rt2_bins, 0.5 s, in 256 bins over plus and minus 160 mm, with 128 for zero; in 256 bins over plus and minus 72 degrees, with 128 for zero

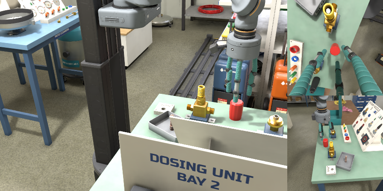R 601 -346 101, 0 0 -100, -85 52 0, 62. Camera 694 -1343 654, -35 80 -50, 93 37 -5

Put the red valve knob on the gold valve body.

0 129 128 124 128 128 128 131
